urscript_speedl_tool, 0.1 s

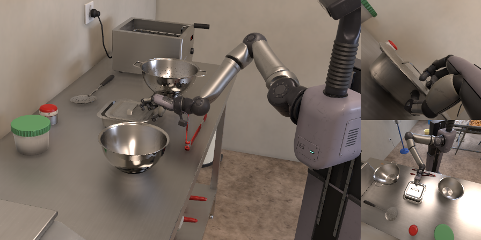R -79 717 1553, -69 71 16, -69 -71 16, 12, tips 14 22 90, 14 56 92, 5 36 62, -8 34 55. Camera 765, 3 43 90, 100 -6 0

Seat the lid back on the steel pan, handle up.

speedl(in_tool([-0.014, -0.029, -0.031, 0.00, 0.00, 0.00]), a=5)
rq_move(221)
set_thumb([0.000, 0.000, 0.000])
set_index([0.000, 0.000, 0.000])
set_middle([0.000, 0.000, 0.000])
set_ring([0.000, 0.000, 0.000])
